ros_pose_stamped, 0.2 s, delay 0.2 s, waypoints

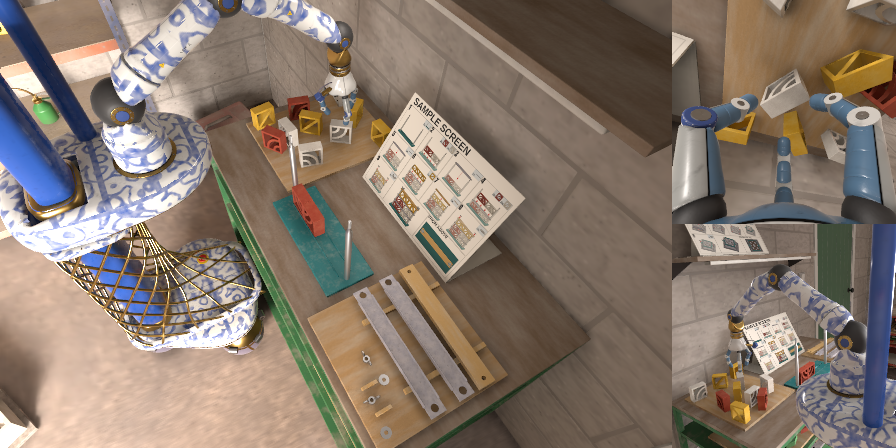R 631 -21 128, 5 1 -100, 17 99 2, 67, tips 0 -41 146, 36 20 147, -36 21 147. Base. Camera 117 -928 992, 28 51 -81, 88 -48 0
pose: {position: {x: 0.6312, y: -0.0212, z: 0.1283}, orientation: {x: 0.085, y: 0.996, z: 0.006, w: 0.024}}
gripper: {position: 0.0666}
thumb: {thumb_x: 0.0000, thumb_y: -0.0414, thumb_z: 0.1464}
index: {index_x: 0.0358, index_y: 0.0204, index_z: 0.1467}
middle: {middle_x: -0.0358, middle_y: 0.0207, middle_z: 0.1467}
base: {forward: 0.0000, left: 0.0000, turn_left: 0.000}

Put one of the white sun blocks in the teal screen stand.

pose: {position: {x: 0.6337, y: -0.0193, z: 0.1318}, orientation: {x: 0.380, y: 0.925, z: -0.002, w: 0.029}}
gripper: {position: 0.0673}
thumb: {thumb_x: 0.0000, thumb_y: -0.0418, thumb_z: 0.1460}
index: {index_x: 0.0361, index_y: 0.0199, index_z: 0.1464}
middle: {middle_x: -0.0357, middle_y: 0.0213, middle_z: 0.1465}
base: {forward: 0.0001, left: 0.0002, turn_left: 0.000}
